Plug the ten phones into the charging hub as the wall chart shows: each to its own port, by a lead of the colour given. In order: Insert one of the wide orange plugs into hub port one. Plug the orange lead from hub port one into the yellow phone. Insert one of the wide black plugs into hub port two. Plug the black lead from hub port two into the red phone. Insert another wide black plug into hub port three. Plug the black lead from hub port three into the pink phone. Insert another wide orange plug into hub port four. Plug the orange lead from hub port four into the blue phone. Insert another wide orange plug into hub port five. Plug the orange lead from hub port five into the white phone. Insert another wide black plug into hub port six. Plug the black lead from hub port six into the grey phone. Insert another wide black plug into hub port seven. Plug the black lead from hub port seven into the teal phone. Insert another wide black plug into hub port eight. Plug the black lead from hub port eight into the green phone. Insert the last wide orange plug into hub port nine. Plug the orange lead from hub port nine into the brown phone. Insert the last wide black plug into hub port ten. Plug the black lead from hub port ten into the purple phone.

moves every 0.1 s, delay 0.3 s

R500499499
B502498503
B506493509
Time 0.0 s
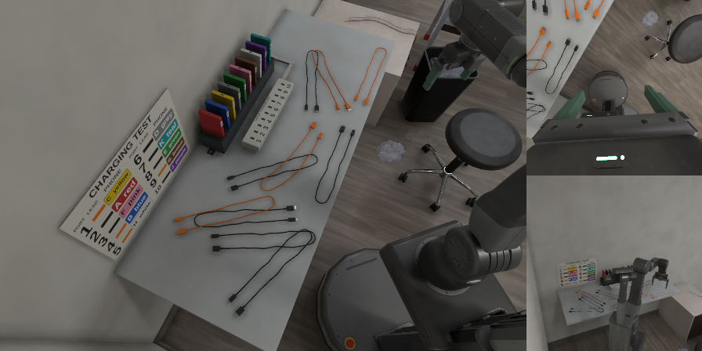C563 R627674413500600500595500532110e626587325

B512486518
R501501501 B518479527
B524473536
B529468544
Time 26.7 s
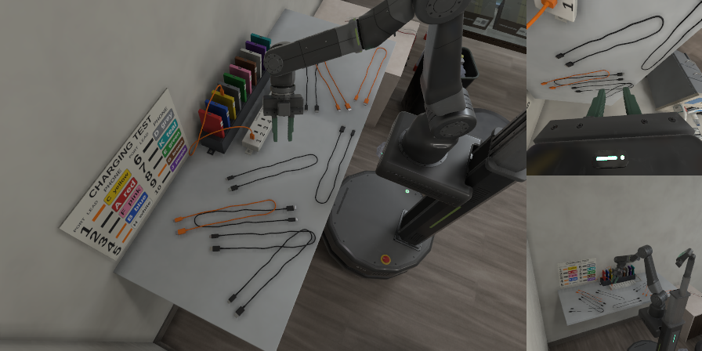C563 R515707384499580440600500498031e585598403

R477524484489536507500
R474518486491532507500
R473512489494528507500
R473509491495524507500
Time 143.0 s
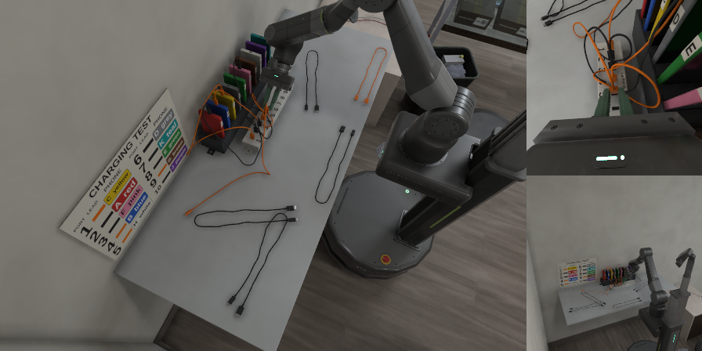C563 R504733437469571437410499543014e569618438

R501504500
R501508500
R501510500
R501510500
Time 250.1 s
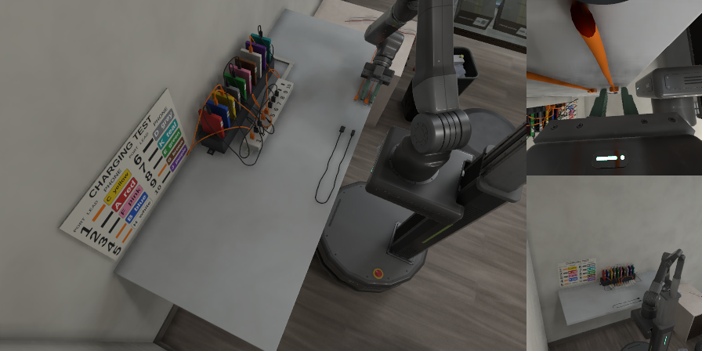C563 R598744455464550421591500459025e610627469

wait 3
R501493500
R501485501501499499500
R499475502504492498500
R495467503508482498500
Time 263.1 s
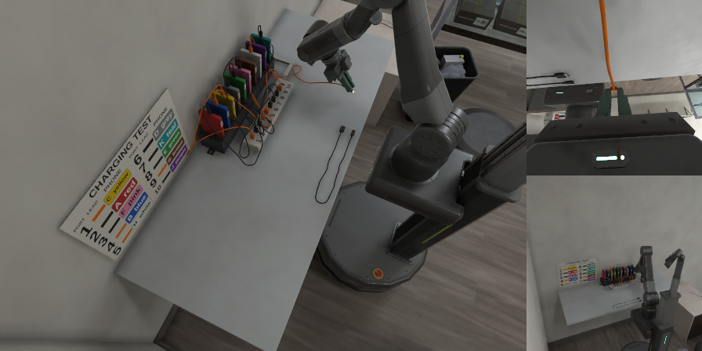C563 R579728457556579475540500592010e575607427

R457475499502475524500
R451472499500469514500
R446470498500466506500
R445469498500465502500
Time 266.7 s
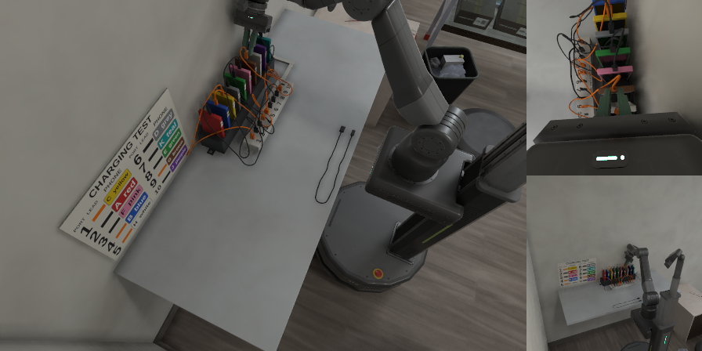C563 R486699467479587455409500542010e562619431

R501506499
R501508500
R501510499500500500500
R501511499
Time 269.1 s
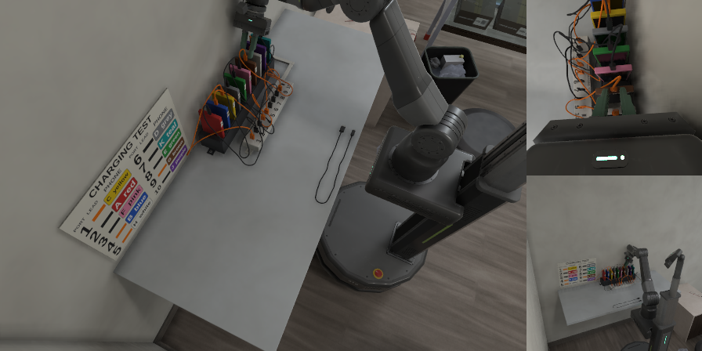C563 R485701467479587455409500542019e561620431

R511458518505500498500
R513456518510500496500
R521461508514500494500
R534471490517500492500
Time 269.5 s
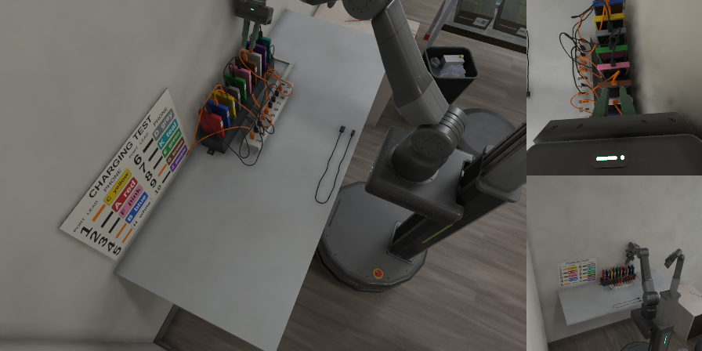C563 R488692472480587455409500542019e563618432

R545482473519500491512
R550491462520500491500
R551500457522500490500
R551506457523500489500
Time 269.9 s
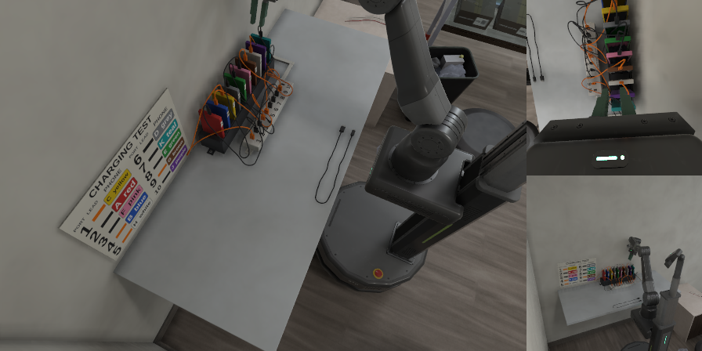C563 R497676475488596473409500542019e570609425

R550512458524499489500
R549520459525499489500
R546528462524500489500
R543535465523500489500
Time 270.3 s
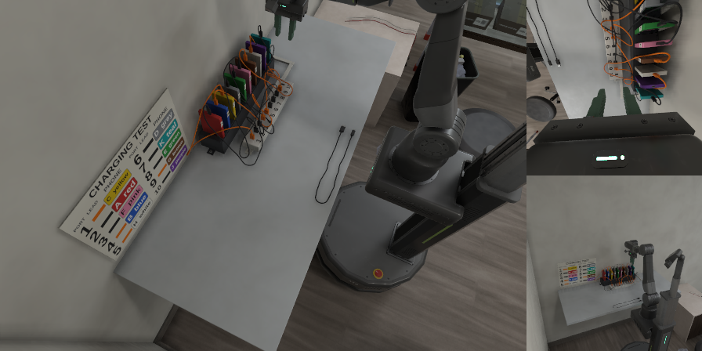C563 R519675457502600505409500542031e590592402

R539541468523500489500
R536545470523500490500
R535547471521500490500
R535547471519500491500
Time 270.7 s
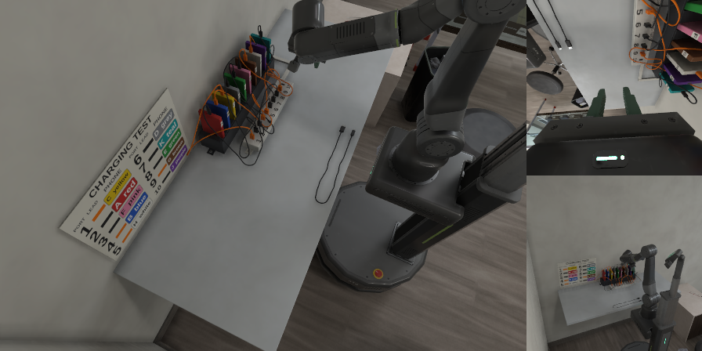C563 R539687440519590540409500542031e602587389

R535547472517500492500
R535548472515501493500
R532546477512501495500
R527542486507501497500
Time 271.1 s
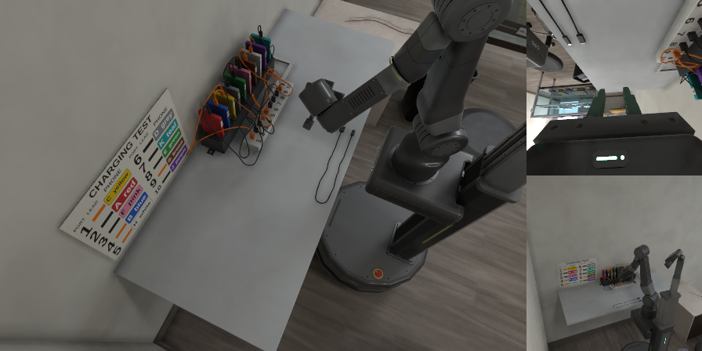C563 R554707427530567567409500541031e587592381

R520534496503501498500
R511525504
R505517507
R503510506
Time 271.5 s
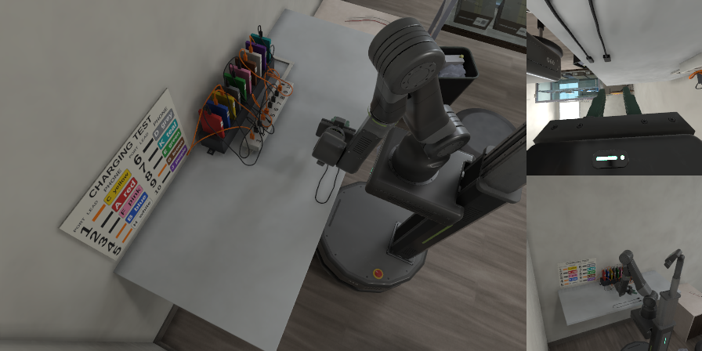C563 R567727417535550579409500541031e562608364

R502505503
hold
hold
hold
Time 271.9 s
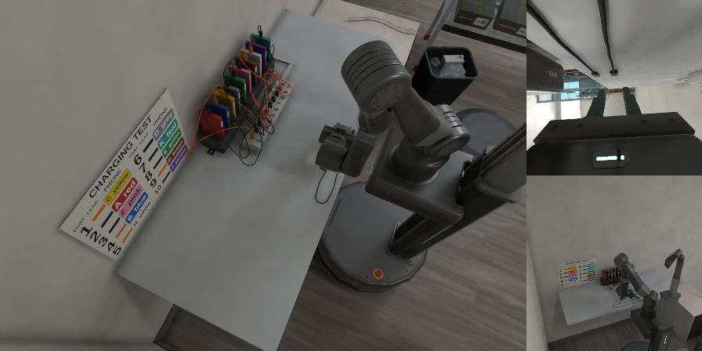C563 R570735419536549579409500541031e553616362

hold
hold
R502500502
hold
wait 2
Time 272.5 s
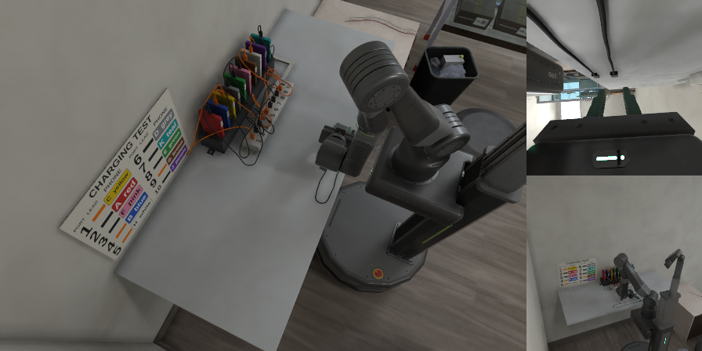C563 R571736419536550579409500541031e553616363

R501503503500500501493
R502507506
R504510508500499500500
R504512509500498500500
R503513509
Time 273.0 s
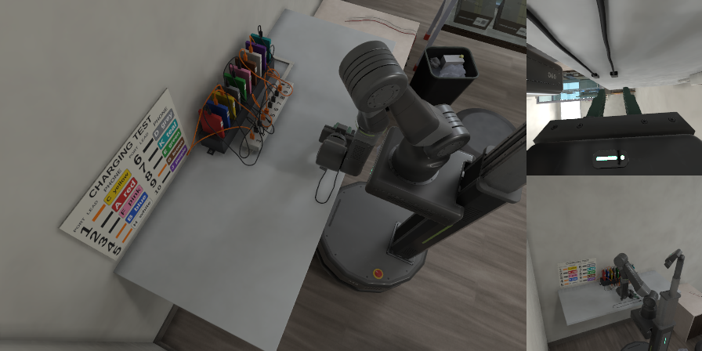C563 R571736420536550579409500541031e552617363

R503511508
R503508505
R503505503
hold
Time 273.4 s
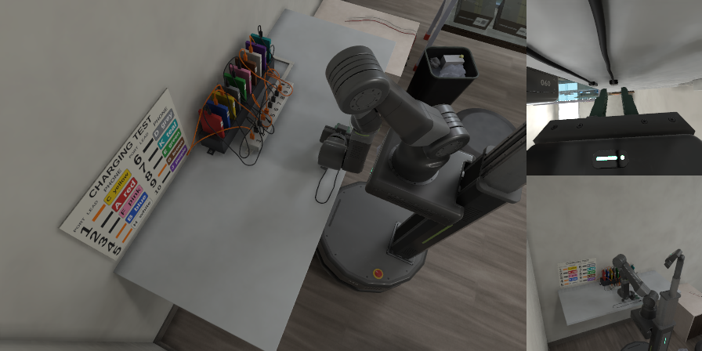C563 R572741423535550580408500540024e546622366

hold
R501500500500500500475
hold
hold
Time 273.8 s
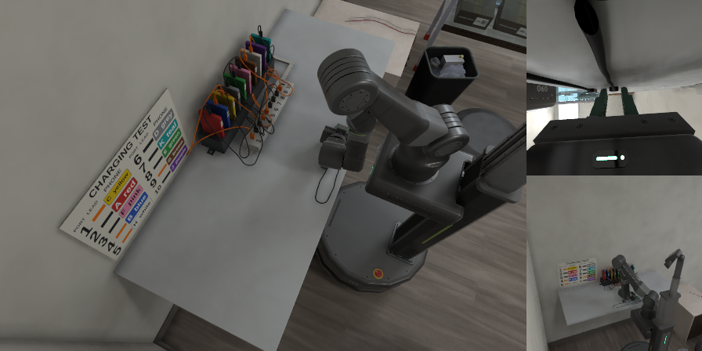C563 R573744425534550580408500540024e543625368

hold
hold
hold
hold
hold
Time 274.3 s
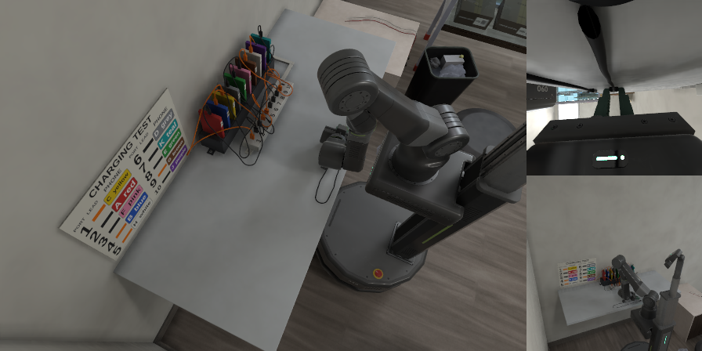C563 R573744425535550580408500540015e543625368

R500493499
R499484498499500501500
R496472499494500503500
R492464504487501506500
R484465517478501509500
R478470529473501511500
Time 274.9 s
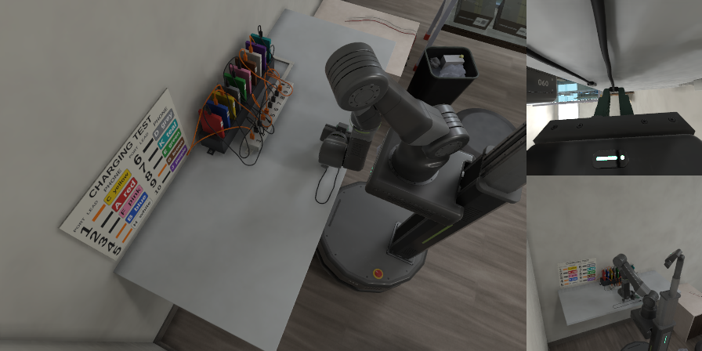C563 R572739424534552579408500540014e547621367

R477476531473500512500
R478481527476500511500
R480487524478500510500
R481491523478500510500
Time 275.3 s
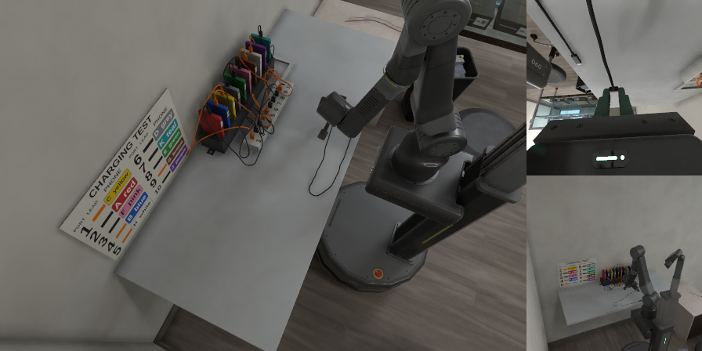C563 R564725433526580555409501542014e577596386

R482495524479500510500
R481497525478500510500
R478501527475499510500
R475505530472499512500
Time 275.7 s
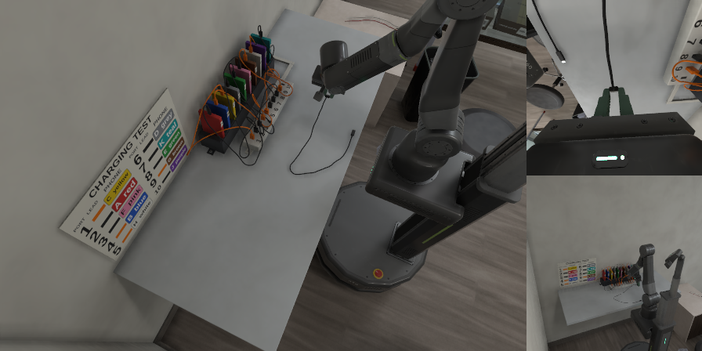C563 R556720444511597524409500542014e594590396

R471512530469500514500
R469517528469500515500
R471520521476499512500
R475520513485499507500
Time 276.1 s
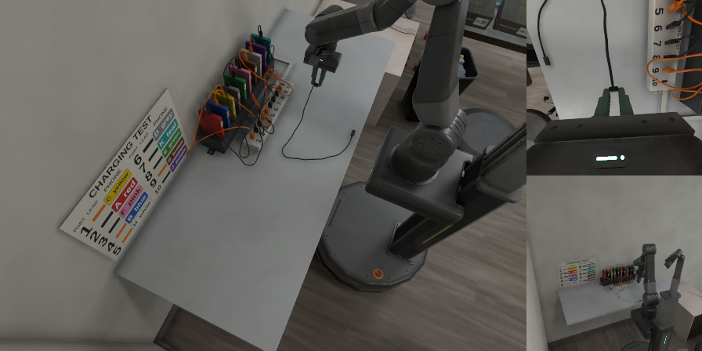C563 R546721457493599485409500542014e590594411

R478514507493500503500
R481507506
R486503504
R491501503
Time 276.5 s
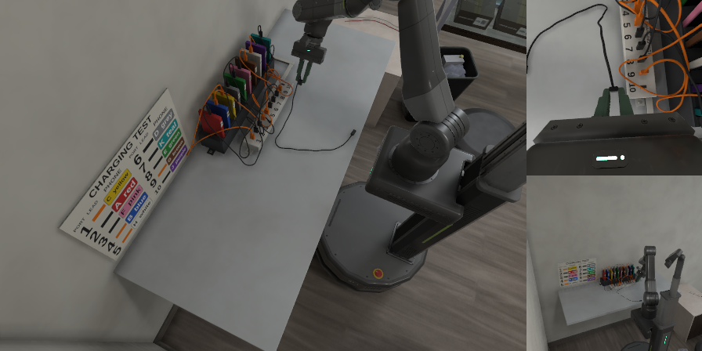C563 R533730466480587455409500541014e579609435

R496500501
hold
hold
hold
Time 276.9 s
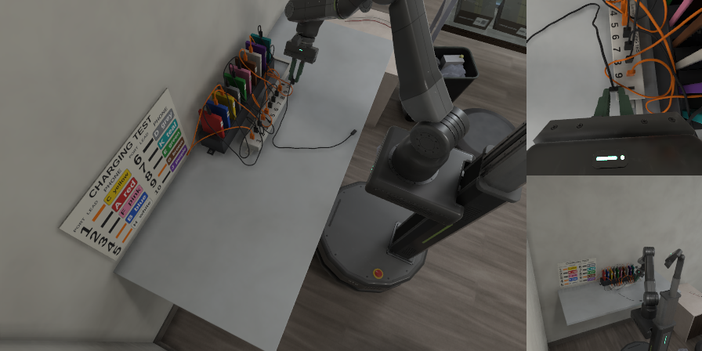C563 R528731468479587455409500541014e575614438

hold
R500499498
R500499497
hold
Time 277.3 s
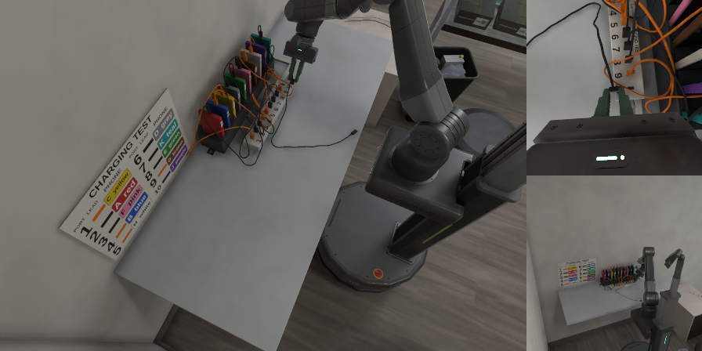C563 R528731468479587455409500542014e575614438

R501499499
hold
hold
hold
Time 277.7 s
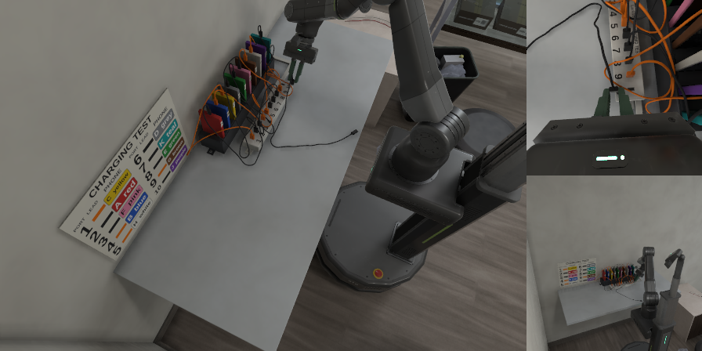C563 R527731468479587455409500542014e575613438

hold
hold
hold
hold
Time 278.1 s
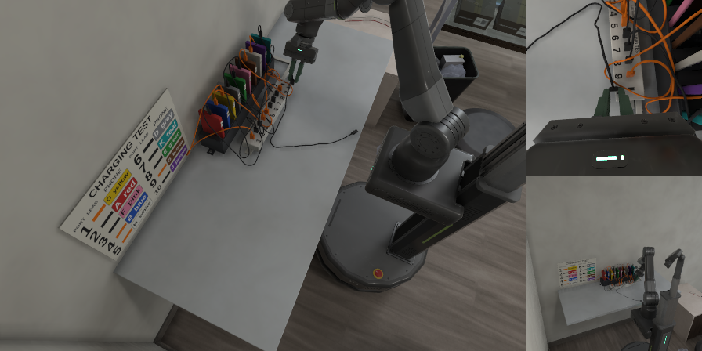C563 R528731468479587455409500542014e575613438

R500500500
R495501503498500501500
R490502507497500502500
R488502509497500502500
R489501509498500501500
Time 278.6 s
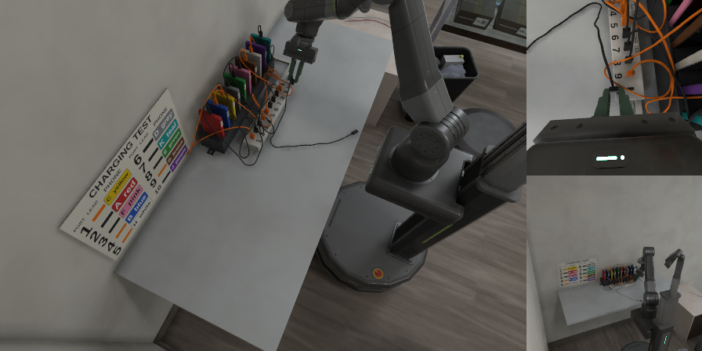C563 R527731468479586454409500542014e575614438

R492501506499500501500
R496503503
R499503501
R499501499
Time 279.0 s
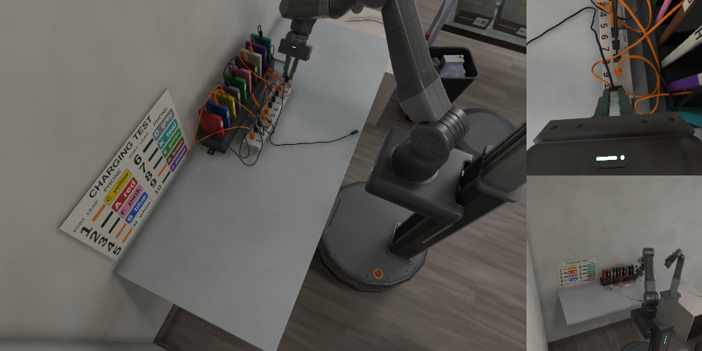C563 R522732472477584451409499541014e572618442

R498500497
R497500495
R496499494
R496499494
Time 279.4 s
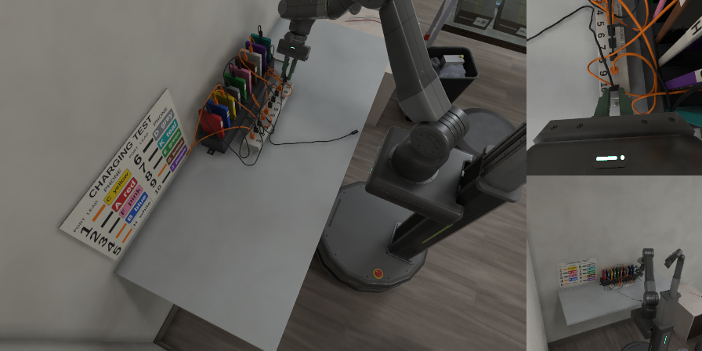C563 R521734473477584451409499541014e571620443

hold
R501499499
R502499500
R501500500
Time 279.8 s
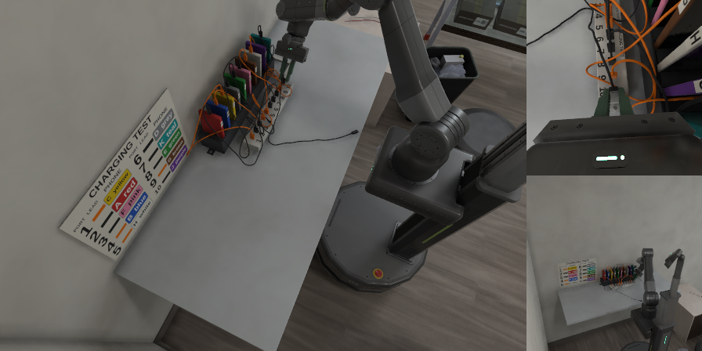C563 R519734471477584451409499541014e570620442

hold
R501502499
R501505499
R501508499
